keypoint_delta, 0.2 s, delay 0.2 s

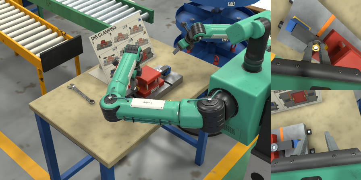R 241 1090 1769, -42 82 40, 70 1 72, 47. L -18 1132 1486, 0 100 0, 27 0 96, 18. Base. Camera 1245, 0 62 79, 100 1 0

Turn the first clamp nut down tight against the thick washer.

R500500500 L500500500507500472491500529 B500500500
